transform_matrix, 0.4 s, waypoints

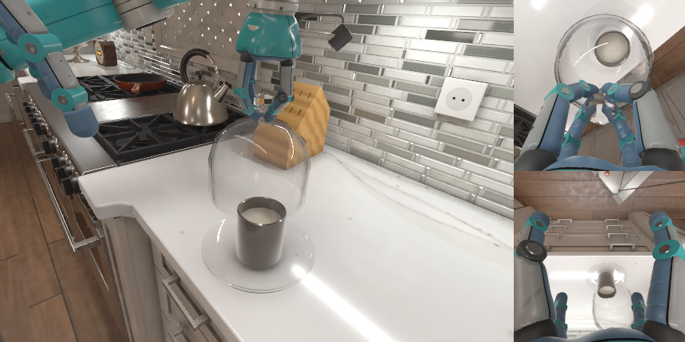R 353 38 1226, 0 0 -100, 0 100 0, 126, tips 0 -73 123, 72 0 123, 0 72 123, -72 0 123. L 526 287 1167, -3 4 -100, 67 -74 -5, 10, tips 0 13 121, 10 0 121, 0 -11 121, -13 0 122. Camera 545 -127 1287, -5 88 -46, 100 8 5
right matrix: -1.000 0.000 -0.002 0.353 0.000 1.000 0.000 0.038 0.002 0.000 -1.000 1.226; gripper: 0.126; thumb: 0.000 -0.073 0.123; index: 0.072 0.000 0.123; middle: 0.000 0.072 0.123; ring: -0.072 0.000 0.123
left matrix: 0.738 0.675 -0.029 0.526 0.675 -0.736 0.045 0.287 0.009 -0.053 -0.999 1.167; gripper: 0.010; thumb: 0.000 0.013 0.121; index: 0.010 0.000 0.121; middle: 0.000 -0.011 0.121; ring: -0.013 0.000 0.122

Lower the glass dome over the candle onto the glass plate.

right matrix: -1.000 -0.001 -0.001 0.353 -0.001 1.000 0.000 0.038 0.001 0.000 -1.000 1.226
left matrix: 0.737 0.675 -0.033 0.534 0.676 -0.736 0.041 0.265 0.003 -0.053 -0.999 1.166; gripper: 0.000; thumb: 0.000 0.009 0.120; index: 0.004 0.000 0.118; middle: -0.001 -0.001 0.115; ring: -0.004 0.000 0.117
